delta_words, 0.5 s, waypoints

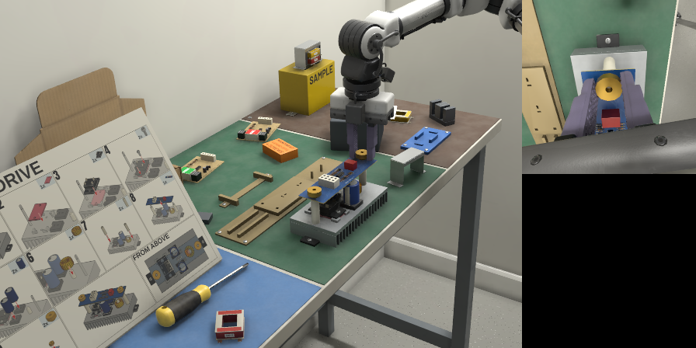R 154 595 1215, 0 100 0, 89 0 -47, 25. Base. Camera 697, -3 46 89, 100 7 0

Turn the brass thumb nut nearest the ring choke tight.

R right 0 ccw 1 open 15 B500500500
